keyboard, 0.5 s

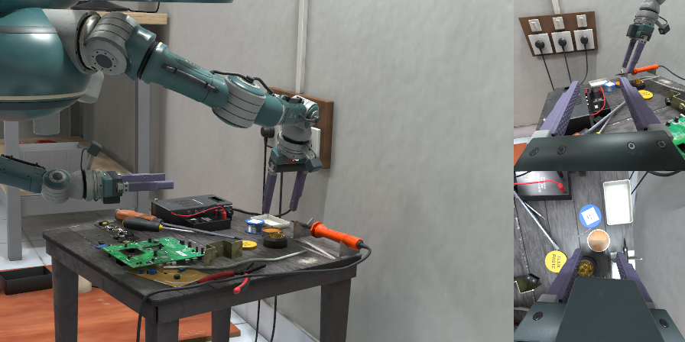R 65 428 1702, -14 94 31, 90 0 43, 55. L -191 385 1720, 94 0 34, 34 0 -94, 66. Camera 504, 1 20 98, 100 -3 0

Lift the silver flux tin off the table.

R> a8 f42 w12
